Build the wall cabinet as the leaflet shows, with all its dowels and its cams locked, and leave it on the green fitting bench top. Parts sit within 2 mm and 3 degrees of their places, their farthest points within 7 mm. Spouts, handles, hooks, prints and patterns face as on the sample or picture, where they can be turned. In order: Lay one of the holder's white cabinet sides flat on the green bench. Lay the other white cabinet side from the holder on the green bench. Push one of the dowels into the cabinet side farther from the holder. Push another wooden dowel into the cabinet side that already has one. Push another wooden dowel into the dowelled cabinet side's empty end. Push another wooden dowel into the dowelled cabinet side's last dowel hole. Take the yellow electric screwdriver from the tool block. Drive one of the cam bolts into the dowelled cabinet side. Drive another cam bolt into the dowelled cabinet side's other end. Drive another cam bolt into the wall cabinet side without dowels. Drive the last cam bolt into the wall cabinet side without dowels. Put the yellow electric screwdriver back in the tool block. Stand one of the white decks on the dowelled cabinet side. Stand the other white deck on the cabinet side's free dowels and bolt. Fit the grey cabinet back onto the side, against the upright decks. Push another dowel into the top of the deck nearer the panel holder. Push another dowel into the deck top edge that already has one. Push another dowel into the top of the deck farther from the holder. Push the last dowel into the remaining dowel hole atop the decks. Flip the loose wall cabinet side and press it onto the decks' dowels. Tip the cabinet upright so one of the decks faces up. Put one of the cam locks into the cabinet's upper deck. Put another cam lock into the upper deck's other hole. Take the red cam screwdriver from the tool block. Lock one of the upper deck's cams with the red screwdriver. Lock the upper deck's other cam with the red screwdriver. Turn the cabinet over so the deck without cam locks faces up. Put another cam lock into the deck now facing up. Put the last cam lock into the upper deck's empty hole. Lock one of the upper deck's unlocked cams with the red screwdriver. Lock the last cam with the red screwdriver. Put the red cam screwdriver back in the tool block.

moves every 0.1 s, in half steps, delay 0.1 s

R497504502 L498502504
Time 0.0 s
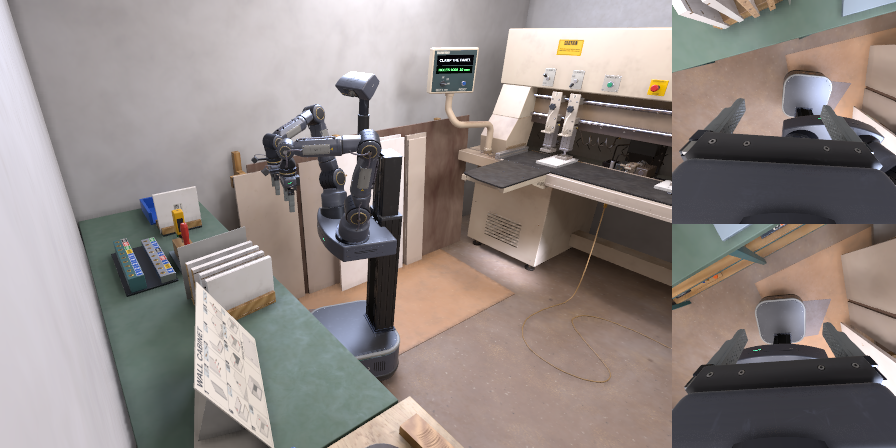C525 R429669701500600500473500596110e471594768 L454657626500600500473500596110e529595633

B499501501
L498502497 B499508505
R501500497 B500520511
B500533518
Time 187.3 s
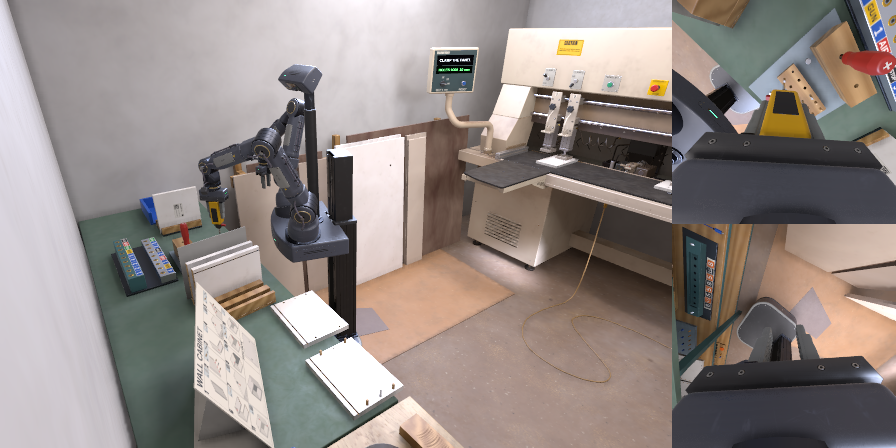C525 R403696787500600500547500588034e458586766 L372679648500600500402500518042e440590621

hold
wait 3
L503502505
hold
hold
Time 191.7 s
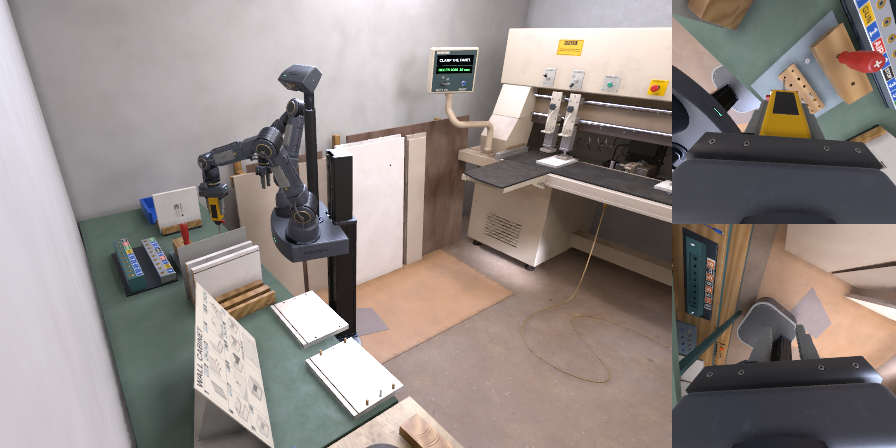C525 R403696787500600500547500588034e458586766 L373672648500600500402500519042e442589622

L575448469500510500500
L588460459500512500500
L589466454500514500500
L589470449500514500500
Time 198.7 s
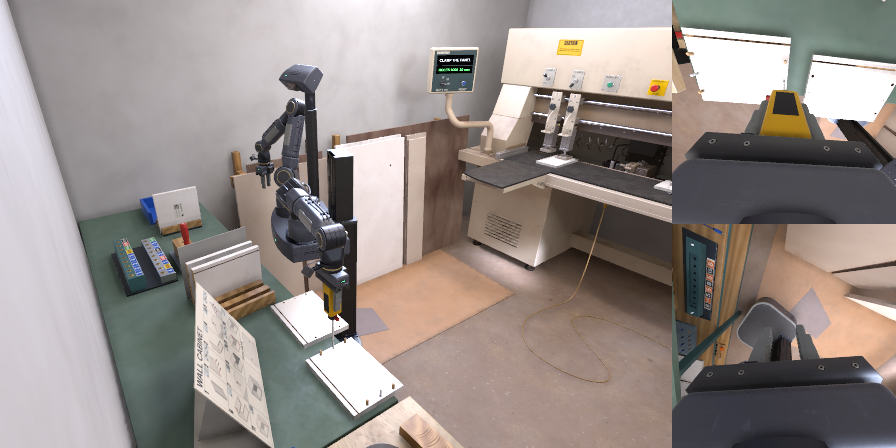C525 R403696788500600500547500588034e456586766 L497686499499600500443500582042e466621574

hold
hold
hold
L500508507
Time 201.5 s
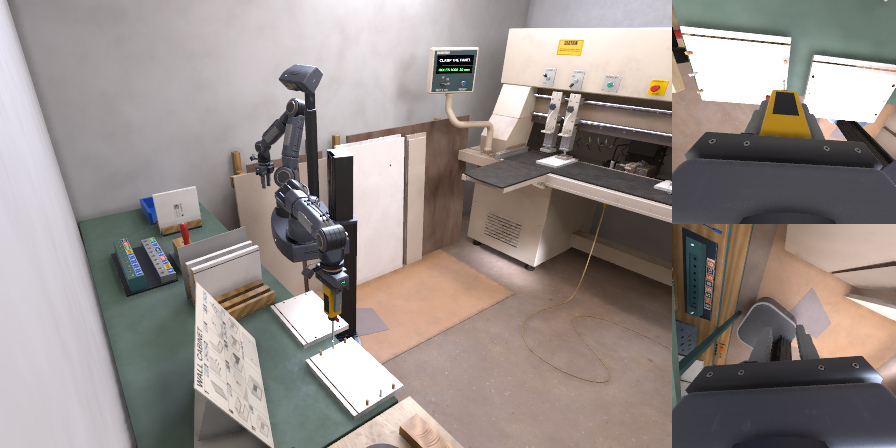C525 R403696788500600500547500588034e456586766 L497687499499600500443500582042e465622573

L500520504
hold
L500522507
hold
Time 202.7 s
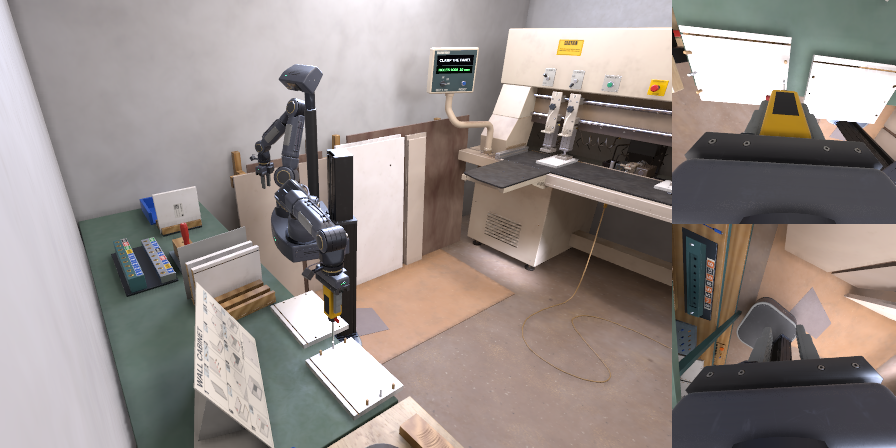C525 R403696788500600500547500588034e457586766 L497687499499600500443500582042e465623573

hold
hold
hold
hold
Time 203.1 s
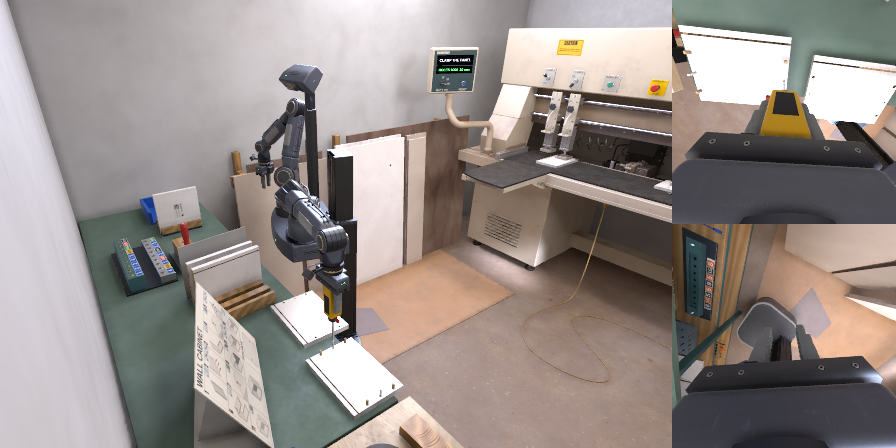C525 R403696788500600500547500588034e457586766 L497688499499600500442500582042e465623573

hold
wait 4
L499510506
L500498507
L500488507
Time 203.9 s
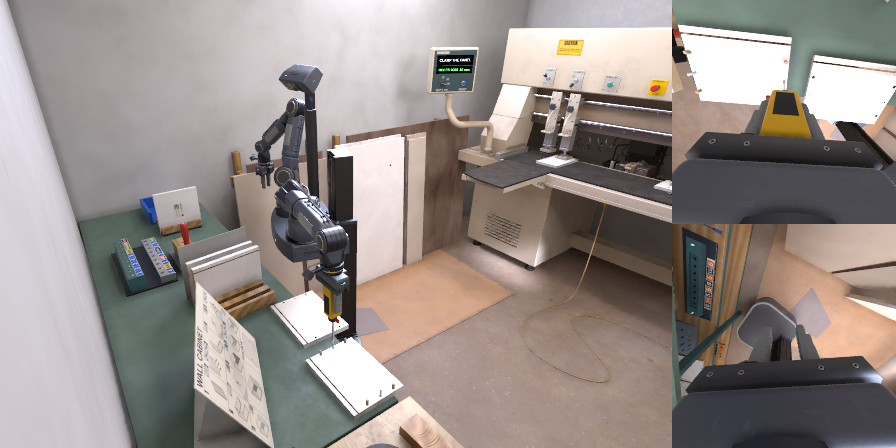C525 R403696788500600500547500588034e457586766 L497688499499600500443500582042e465623573

L500480507
L500482507
hold
L500496507
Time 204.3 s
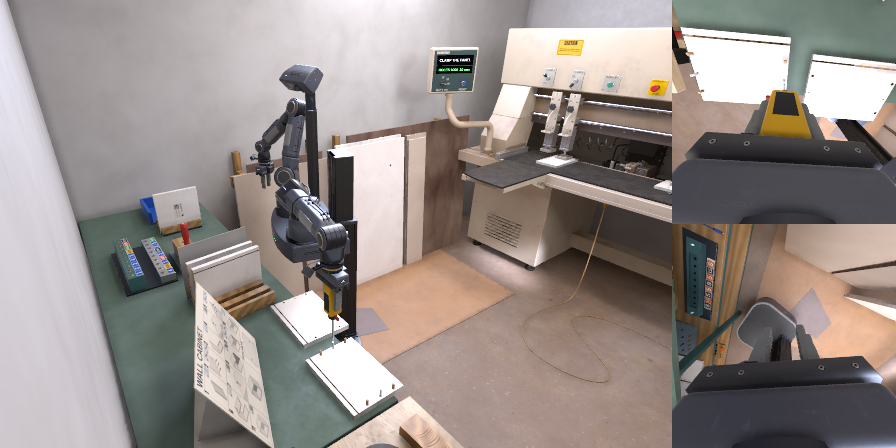C525 R403696788500600500547500588034e456586766 L497685499499600500444499583042e465622574

hold
hold
Le518526484
Le528520487
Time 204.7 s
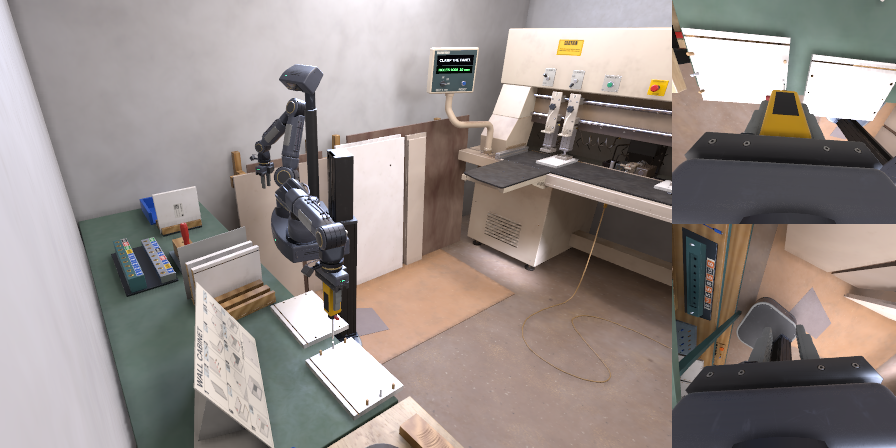C525 R403696788500600500547500588034e456586767 L497685499499600500444500583042e465621574

Le530518488
Le529520486
L501498506500500500500e529522486
Le531524485
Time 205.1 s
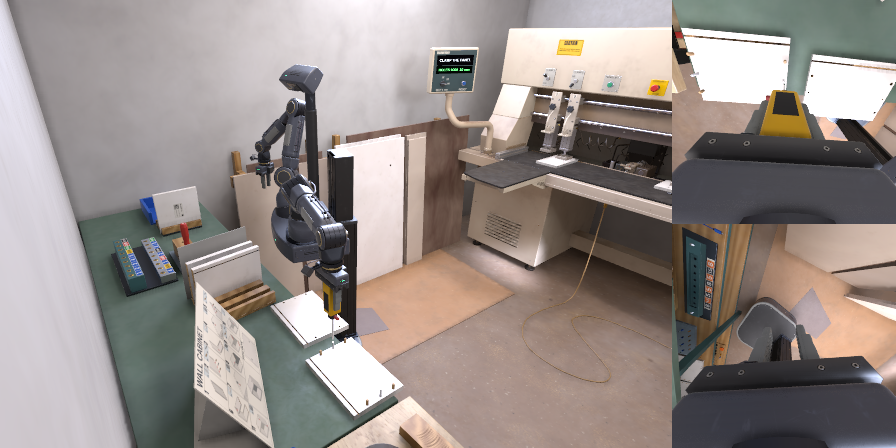C525 R403696788500600500547500588034e456586766 L497685499499600500444500583042e469618576

Le529524486
Le527526486
L503500508e525528484
Le522532482
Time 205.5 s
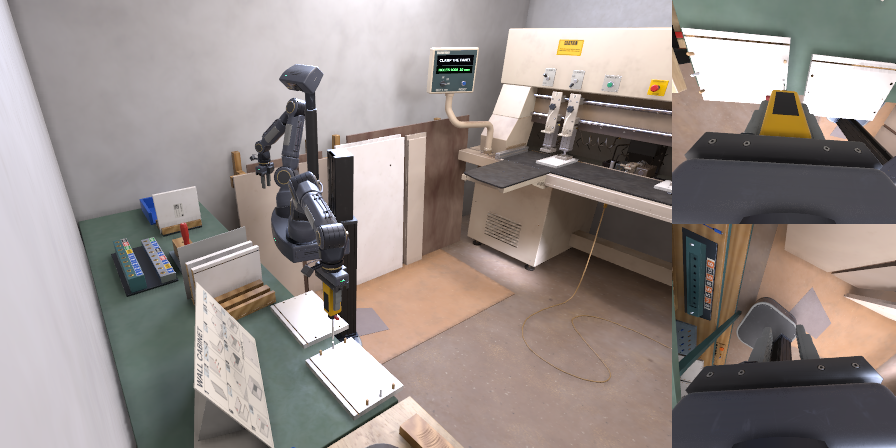C525 R403696788500600500547500588034e456586766 L497685499499600500444499583042e475616578

hold
hold
hold
L488488522501498502500
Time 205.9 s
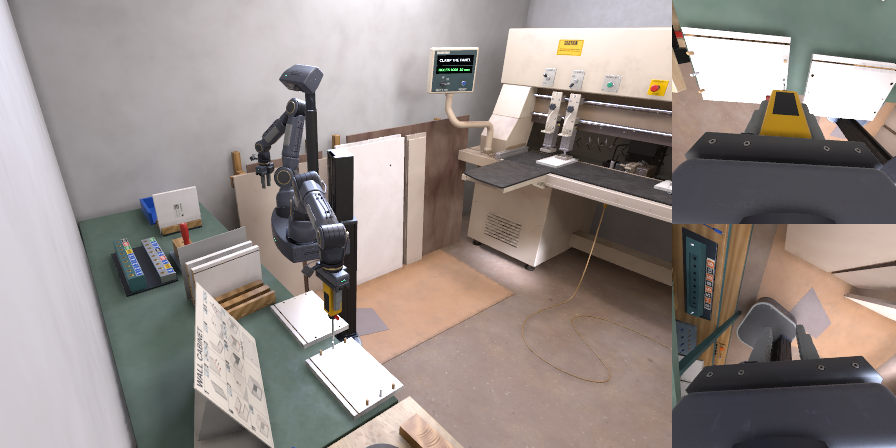C525 R403696788500600500547500588034e456586766 L497685499499600500444499583042e478616578

L474476538502494503500
L460460556505492504500
L448450568506490506500
L439444576506488506500
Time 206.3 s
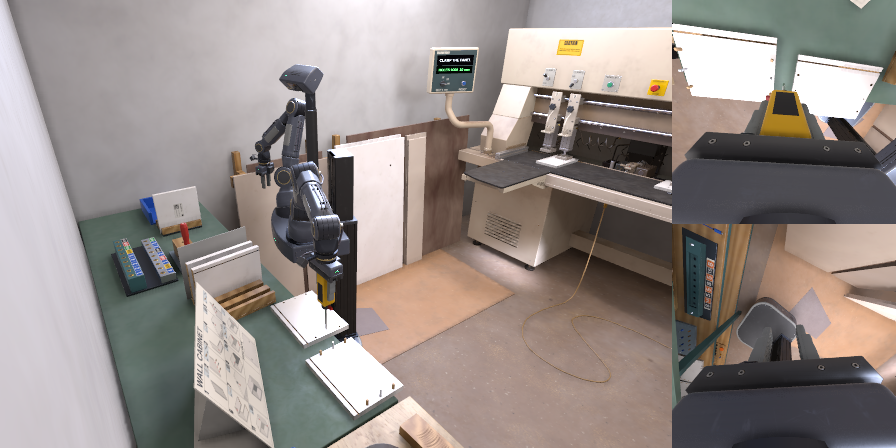C525 R403696788500600500548500588034e456586767 L490679507497600503440496580042e476609584

L436444578508488505500
L434448576508488502500
L433448577508488502500
L433450575507490503500
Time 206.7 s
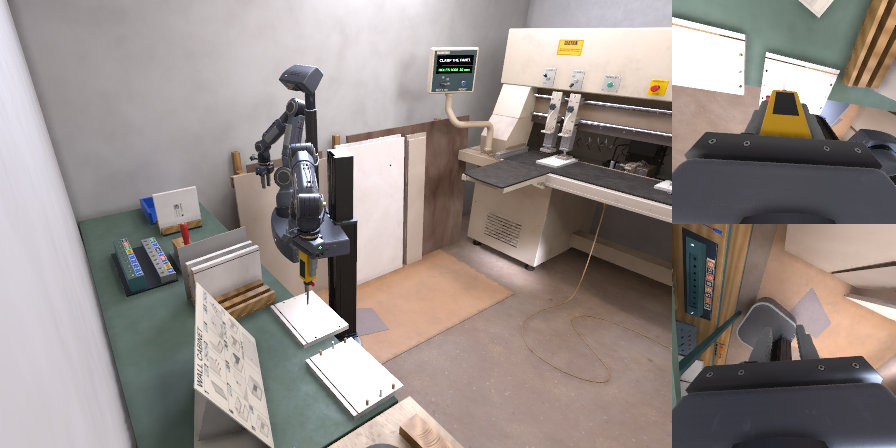C525 R403696788500600500547500588034e456586766 L476668523494600507433491574042e473596598

L430450577507490503500
L430450577507490500500
L430452577507490500500
L431454574507490500500
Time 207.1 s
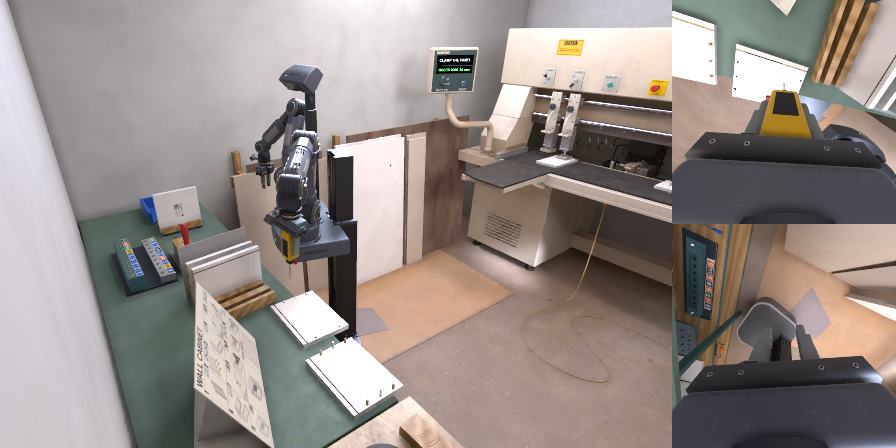C525 R403696788500600500548500588034e456586766 L461657538493599511428487568042e475588612

L428454578506490499500
L430458577504490500500
L429460579504492500500
L429462579506492499500
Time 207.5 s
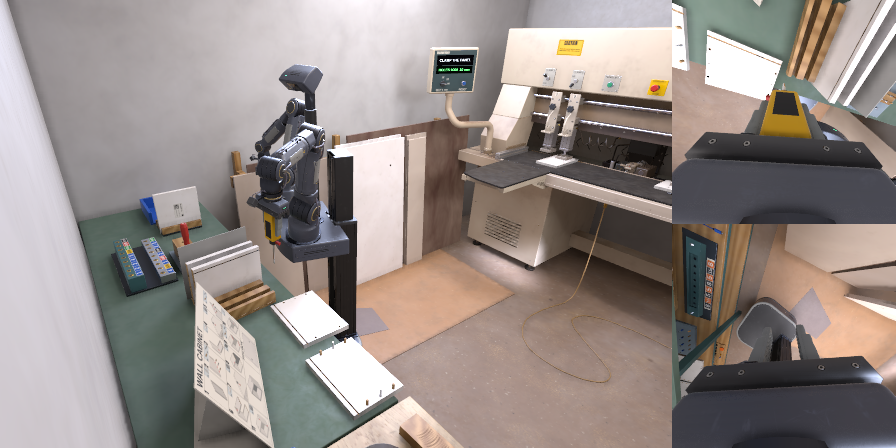C525 R403696788500600500547500588034e456586766 L445648554493599514423486562042e480585622

L428464581505492497500
L431466578503492498500
L432468583503492498500
L431470586503490498500
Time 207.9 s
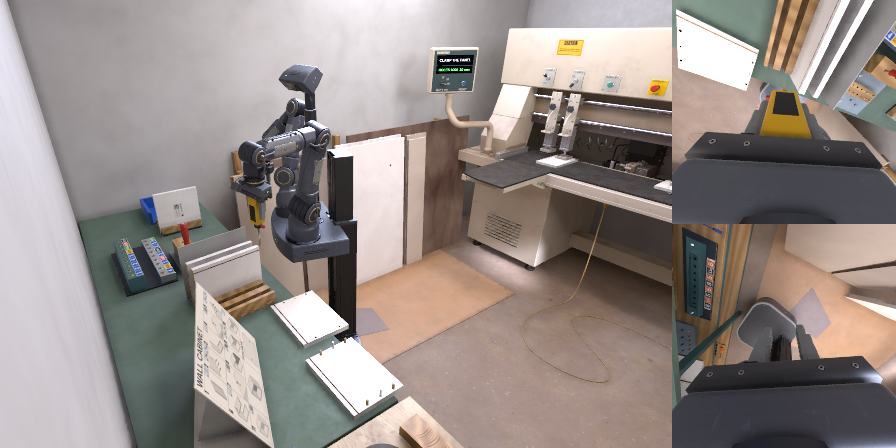C525 R403696788500600500547500588034e457586766 L430641571494599516419486557042e484585626

L432474583502490496500
L429476587502492496500
L432480587502492496500
L433484589501490497500
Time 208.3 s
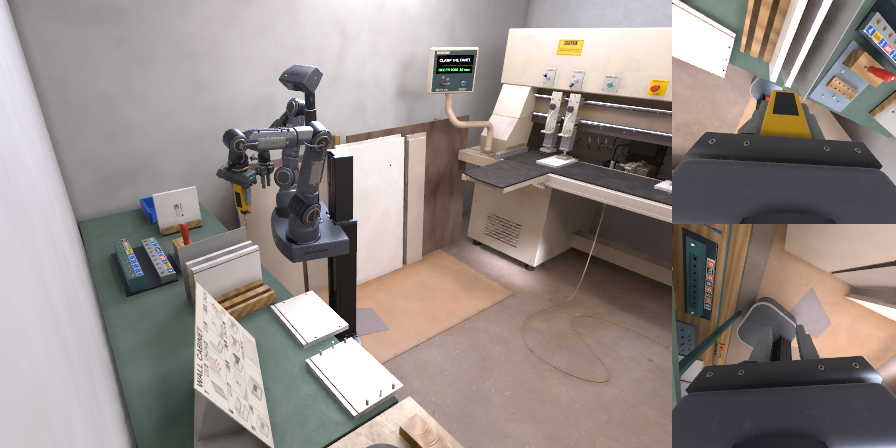C525 R403696788500600500547500588034e457586766 L415635589497598517415488551042e485585625

L435488588500490496500
L435494588500490496500
L435500588500490496500
L435506592498490497500
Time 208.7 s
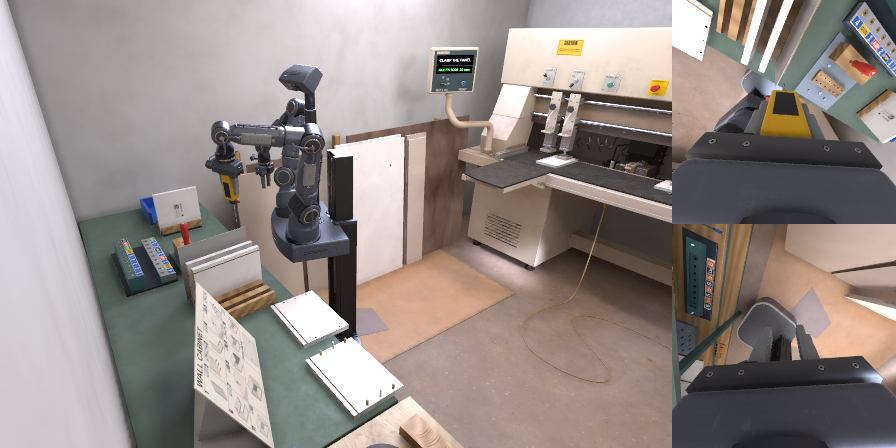C525 R403696788500600500547500588034e457586766 L400634607499599516411492545042e480586620

L439510590498490497500
L440518592498490497500
L440526589496490498500e414514471
L445534586493490497500e412516477
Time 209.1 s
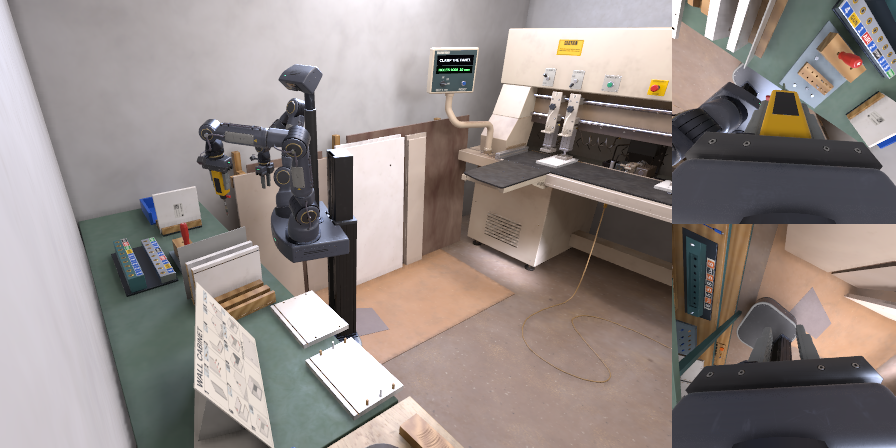C525 R403696788500600500547500588034e457586766 L387637626501599514408496539042e468587615

L445542586493488497500
L450550583494490499500
L451556580494490499500
L455564575493490500500
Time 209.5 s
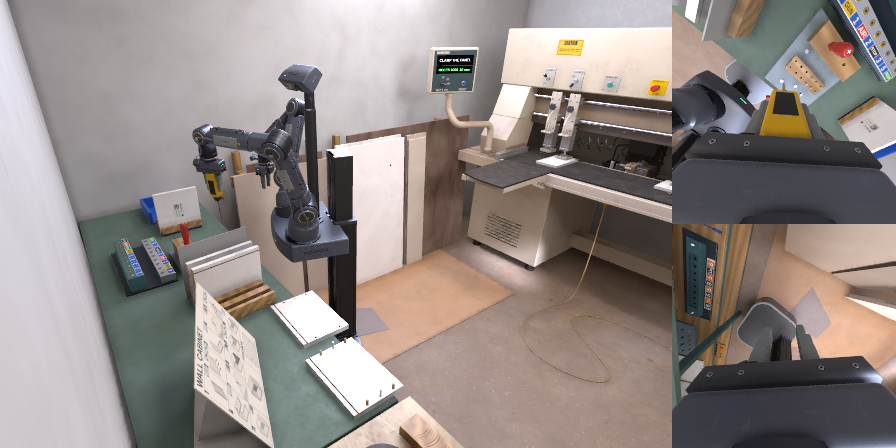C525 R403696788500600500547500588034e457586766 L375647644502600509405499532042e451590613

L456570570494490501500
L460576565494490501500
L462580559492490503500
L466580554492490503500
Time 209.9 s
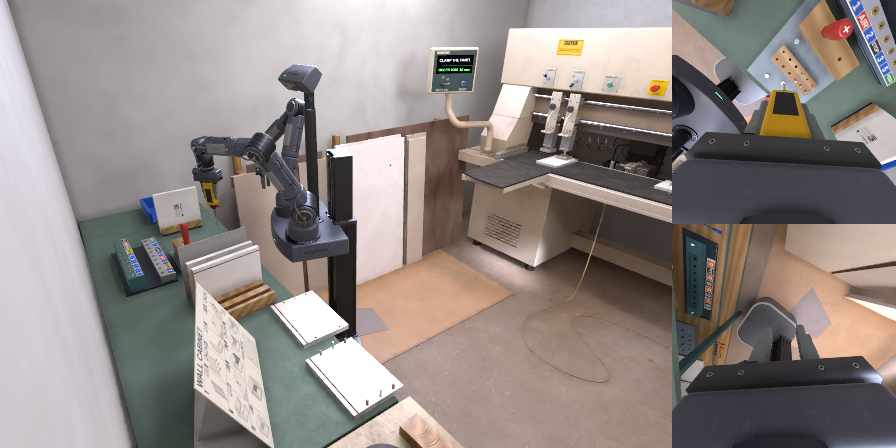C525 R403696788500600500547500588034e457586766 L366662659502600504403501525042e434593618

L470578550495492503500e435536517
L479566534497494502500e449532508
L489548516498496501500e468522499
L499526506498498501500e481514493
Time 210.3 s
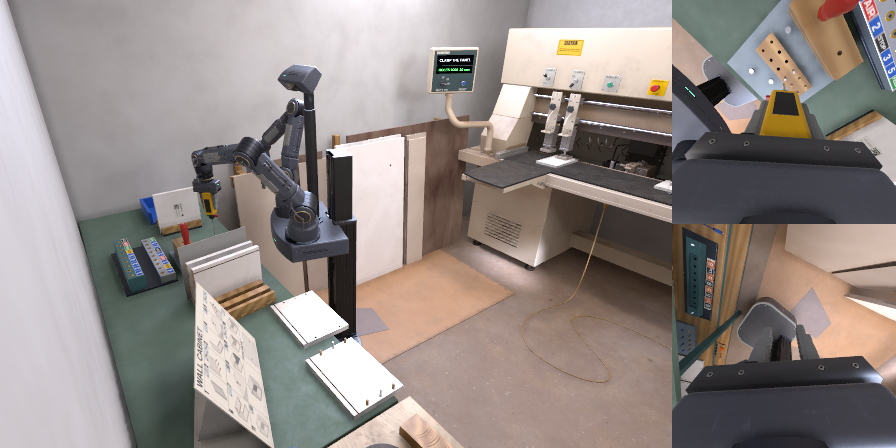C525 R403696788500600500547500588034e458587766 L359678667501600500402501519042e422599624

hold
L502498503
hold
hold
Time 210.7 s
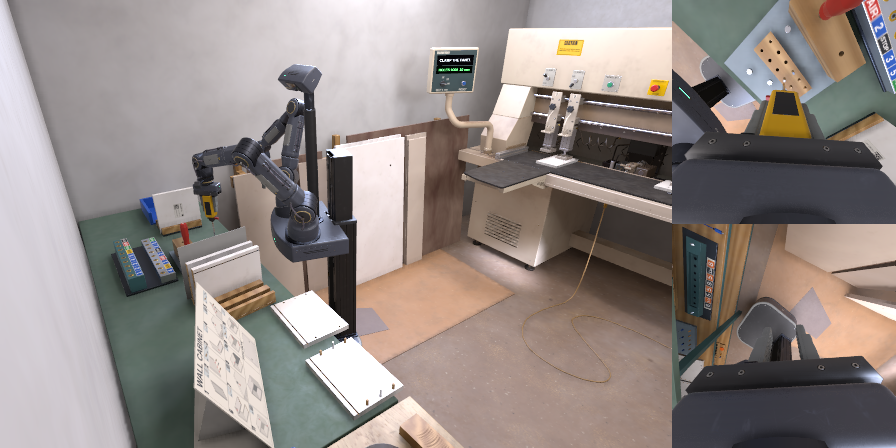C525 R403696787500600500547500588034e458586766 L359680667500600500402500519042e421599625

hold
hold
L500506500
L499512498
L498514501
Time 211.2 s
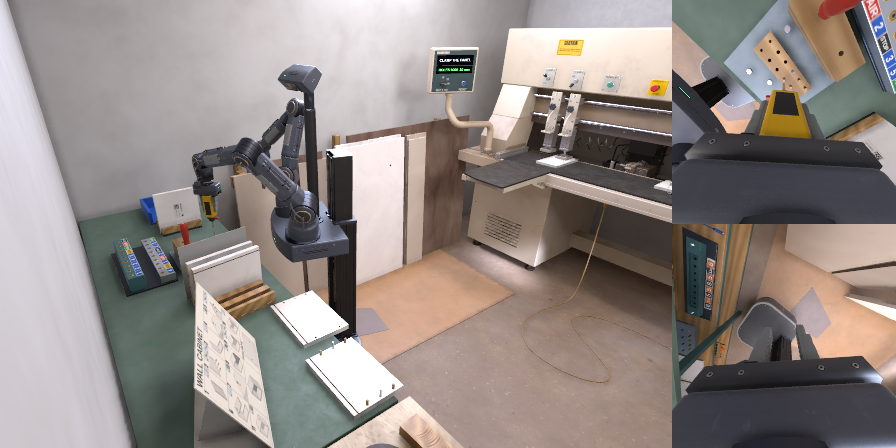C525 R403696788500600500547500588034e458586766 L359680667500600500402500519042e421600625

L499512503
L502512503
L502510503
L502510503
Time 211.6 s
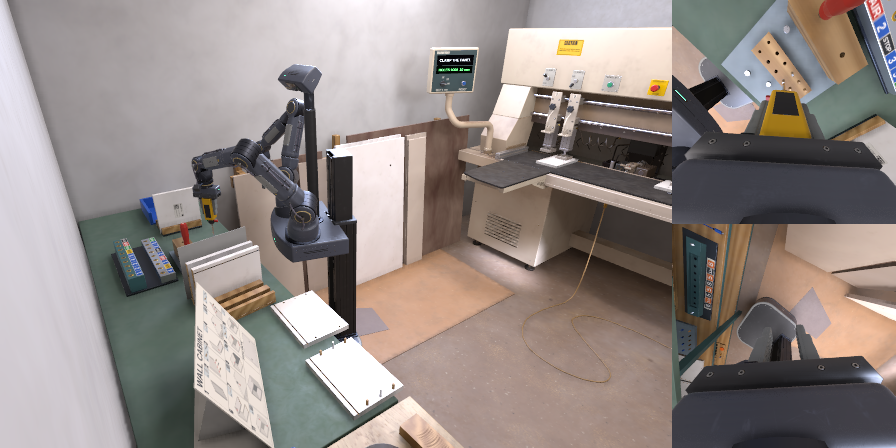C525 R403696788500600500547500588034e458586766 L359683667500600500402500519042e420600625

L503514501
hold
hold
hold
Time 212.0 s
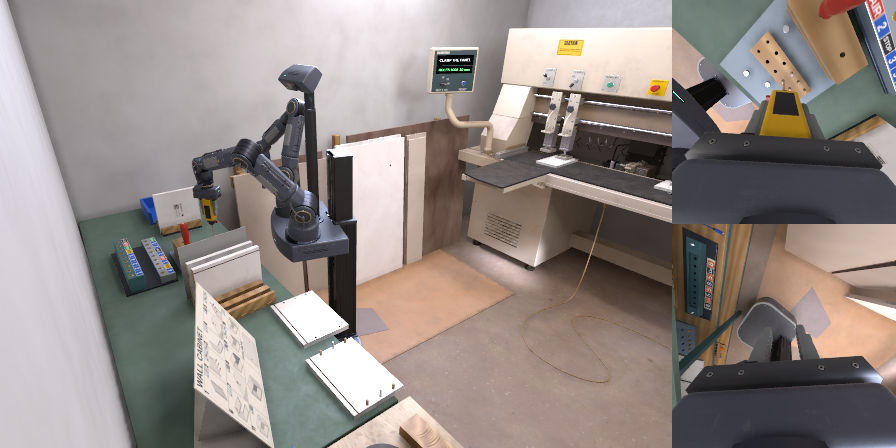C525 R403696788500600500547500588034e457586766 L359684667499600500402499519042e419600624

hold
hold
hold
hold
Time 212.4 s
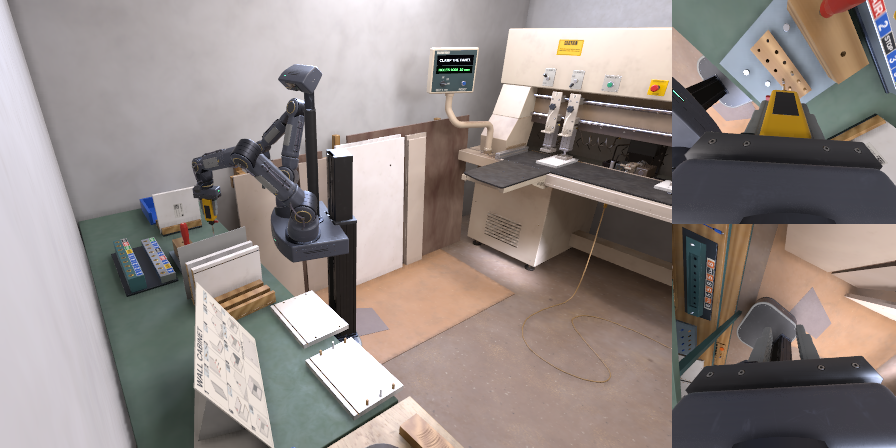C525 R403696788500600500548500588034e457586766 L359684667500600501402500519042e419601624

hold
hold
hold
hold
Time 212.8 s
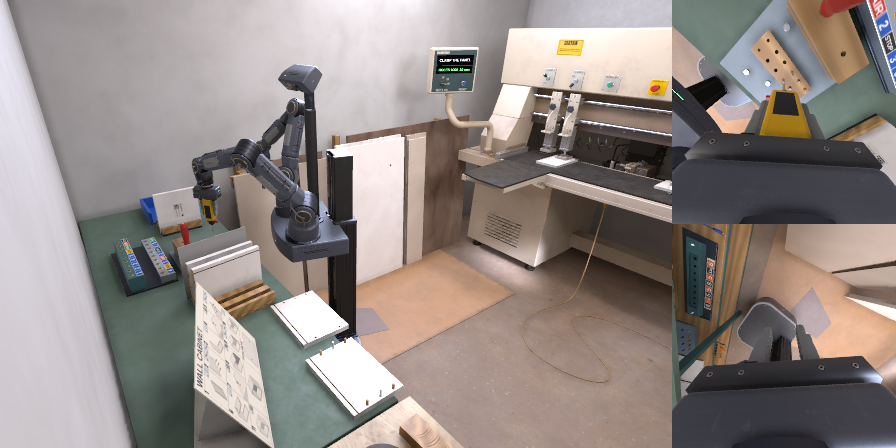C525 R403696788500600500547500588034e457586766 L359684667500600501402500519042e419601624

hold
hold
hold
L503496501
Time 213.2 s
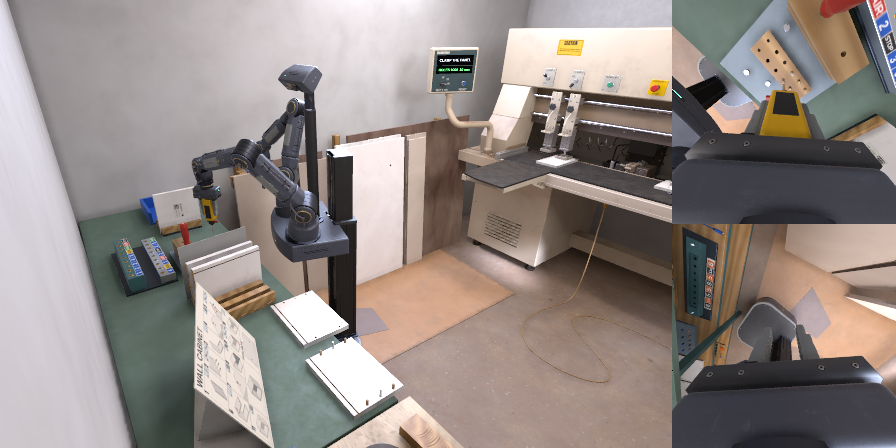C525 R403696788500600500547500588034e457586766 L359684667500600501402500519042e419601624

L503484501
L502468503
L505456504
L513442499500502500500
